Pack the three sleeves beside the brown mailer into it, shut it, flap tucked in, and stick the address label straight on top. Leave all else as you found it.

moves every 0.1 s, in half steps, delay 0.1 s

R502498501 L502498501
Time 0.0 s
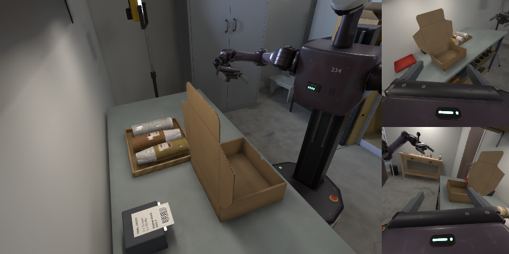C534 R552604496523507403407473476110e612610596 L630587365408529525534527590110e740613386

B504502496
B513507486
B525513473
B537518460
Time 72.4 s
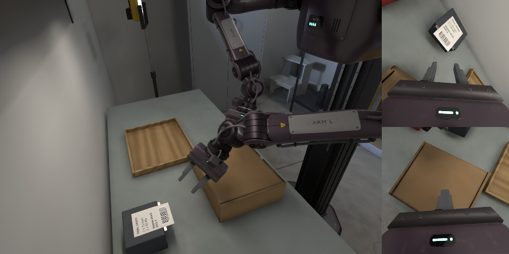C534 R528627404467583454418500558000e530522495 L489629362435575487428445543042e608564341

R441492516500490500500e500500538 L489496478518474515500
R460494512500494500500e502506527 L489496478518474513500
R480496509500496500500e502506514 L491494478518474513500
Re501506504 L491494480518474515500
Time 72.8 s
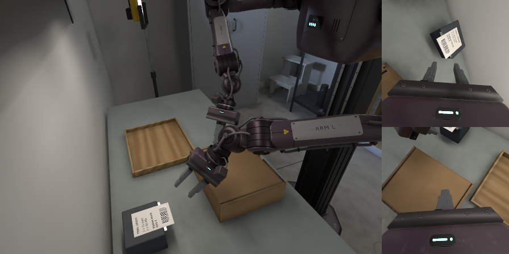C534 R516626407471583452415500552000e530522502 L487629357430570483428433520042e609566342

L491494478518474515500
L491498478520474515500
L488508482518474515500
L488522488516476512500
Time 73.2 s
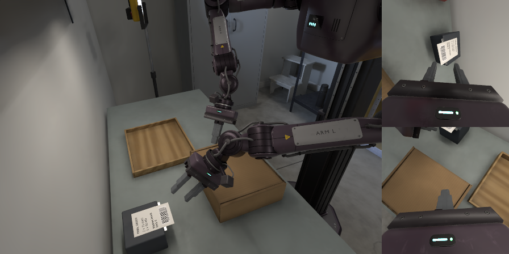C534 R516626407471583452414500552000e530523502 L484629352427565479435424495042e610569345

L489526494513482510500
L490522497509488507500
L496510499
R502498500 L502502500
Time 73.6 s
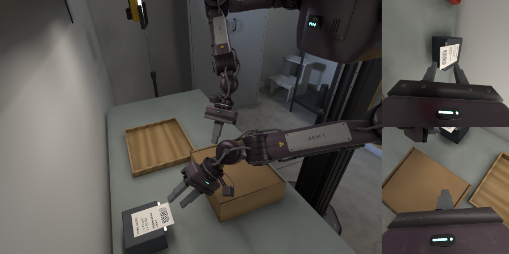C534 R516626407471583452414500552000e530523502 L481634350426562476441422481042e608571350

L504498503500498500500
hold
hold
hold
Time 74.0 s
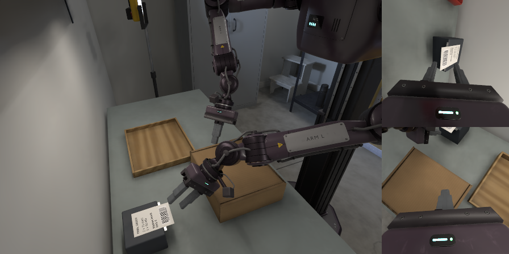C534 R516626407471583452414500552000e530523502 L481634350426562475441422480042e608571350

hold
L487508494
L473520490
L469524489500502502500
L471520490
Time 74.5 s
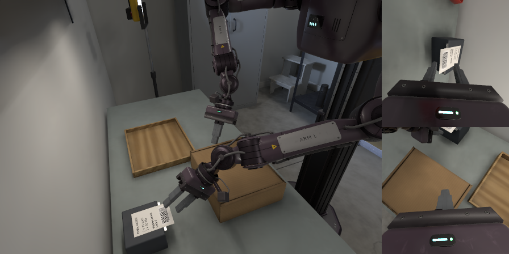C534 R516626407471583452414500552000e530523502 L476638348425562475441421480042e602570355

L479510493
L486500496
L496496497
L500492498498498500460
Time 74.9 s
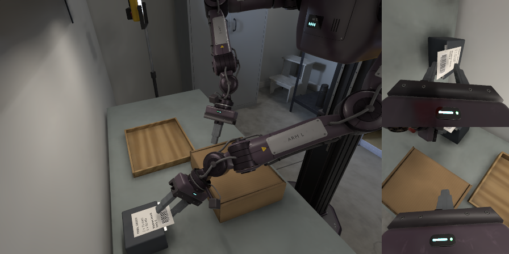C534 R516626407471583452414500552000e530523502 L472640347425562476442421481042e597569358

L502492500500500500460
L502492500500500500460
hold
hold
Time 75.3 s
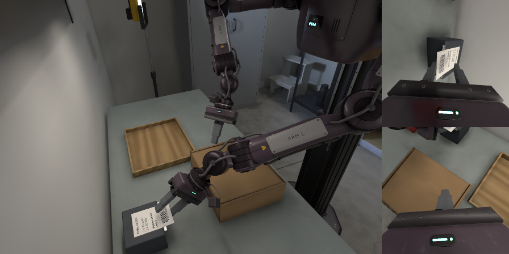C534 R516626407471583452414500552000e530523502 L472639347425562475441421481033e597569358

L502498500500500500468
hold
hold
hold
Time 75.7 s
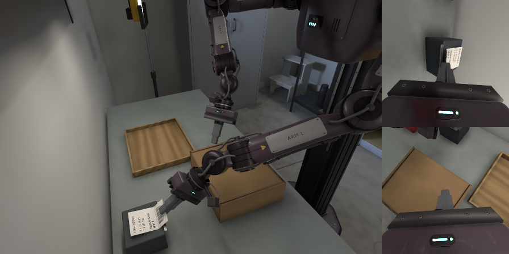C534 R516626407471583452414500552000e530523502 L471638347425561475442421481000e597568358

hold
hold
hold
L504484501
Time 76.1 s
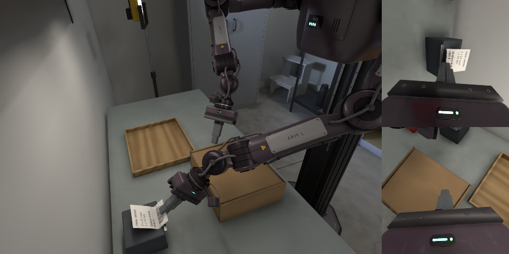C534 R516626407471583452414500552000e530523502 L471638347425561475442421481000e597568358

L502462500500500500500
L496438497497500508500
L496430499496500514500
L504428503495502520500
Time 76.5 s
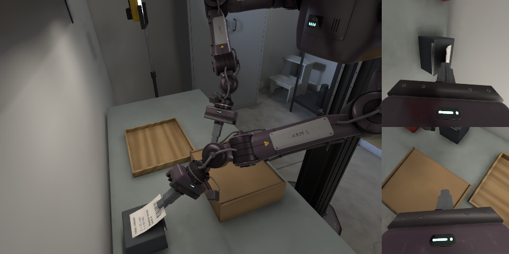C534 R516626407471583452414500552000e530523502 L471627346422557474446418482000e600568353

L519432507493502521500
L546456517494506515500
L573482527496508512500
L590496533499510510500
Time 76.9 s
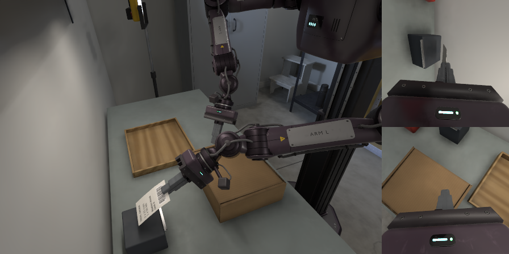C534 R516626407471583452414500552000e530523502 L480618350415546475456411487000e613570344

L597500538499510510500
L599504539499510510500
L601506539499512510500
L601504541497512508500
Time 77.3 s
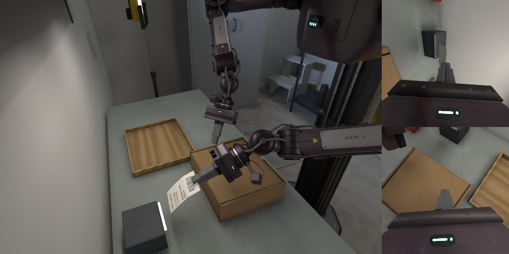C534 R516626407471583452414500552000e530523502 L501618358410540482461408491000e631569337

L599504543497510508500
L594504552499504508500e546496492
L586504563499500506500
L574504573497494504500
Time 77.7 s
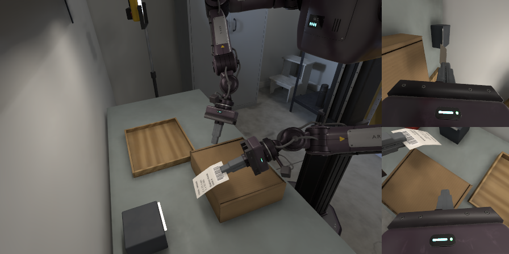C534 R516626407471583452414500552000e530523502 L522619369408536485465407494000e642568335

L565504582497488504500
L554504587500482502500
L544502585500480502500
L534502570498484500500
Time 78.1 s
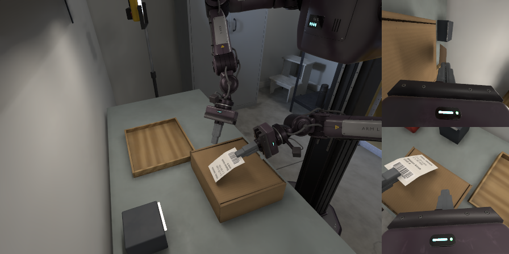C534 R516626407471583452414500552000e530523502 L534620386410534475467406491000e644580349

L523502548498490500500
L513500524500494500500
hold
hold
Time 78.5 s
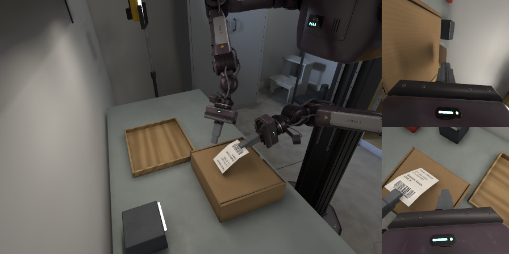C534 R516626407471583452414500552000e530523502 L537620393411534470467406489000e644584357

L502500500
hold
hold
hold
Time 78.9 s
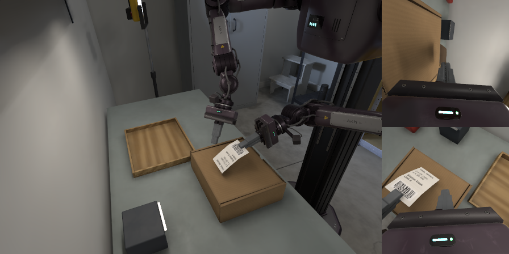C534 R516626407471583452414500552000e530523502 L537620393411534470467406489000e644584357

L500500502
hold
hold
hold
R509504483 L508516501
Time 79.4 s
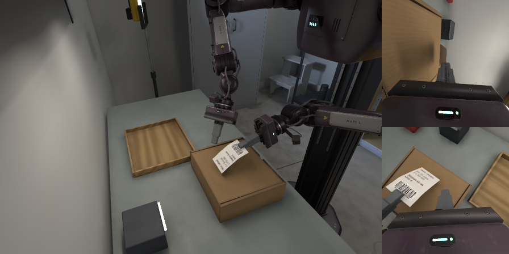C534 R516626407471583452414500552000e530523502 L536620393411534470467406489000e644584357

R515512464 L514534504
R522518445 L518540505
R526520435 L518538505
R527522439 L515536506
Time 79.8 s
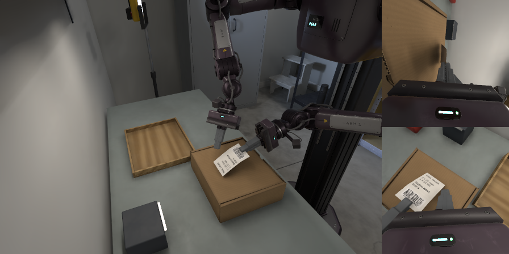C534 R519629398471583452414500552000e531528491 L539627394411534470467406490000e645585359

R521520451 L513536506
R512522471 L512532504e495504507
R508528489 L510526503e493502505
R504528499500500500500 L503514505
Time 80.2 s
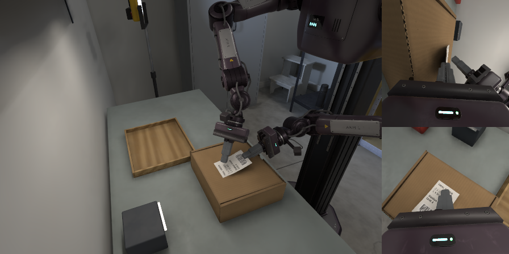C534 R523634389471583452414500552000e533533484 L541635394411534470467406489000e645585361

R502522500 L501504504500500500512
R500514502
R502506502 L502498502
hold
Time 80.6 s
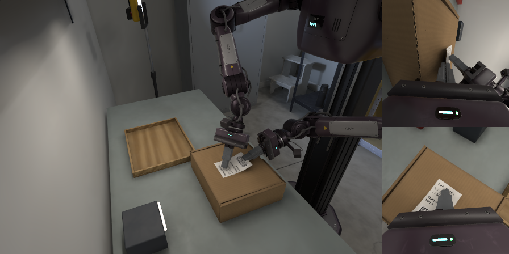C534 R523638388471583452414500552000e533535483 L541636395411534470468406489008e645586361

hold
hold
hold
hold
